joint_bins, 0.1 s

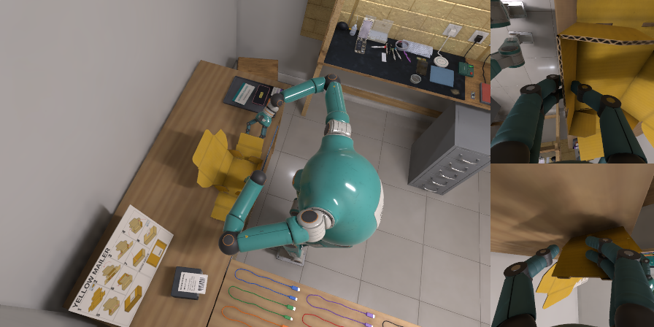R joints 33 88 -17 122 104 -41 -122, 463 -219 70, 34 66 -68, -89 45 -1, 40, tips 0 -29 145, 12 28 147, -12 28 146. L joints 91 54 -66 134 71 -80 -83, 370 35 43, 14 -27 -95, 99 -3 15, 0, tips 0 4 144, 12 -9 146, -12 -9 146. Torso joints 403. Base. Camera 244 689 1510, 12 -45 -88, -94 -33 4

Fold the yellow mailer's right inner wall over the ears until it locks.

130 124 129 123 133 123 120 123 128 121 128 128 135 128 128 136 128 128 128 129 124 133 129 124 0 128 128 128 128 128 128 128 128 128 128 128 128 128
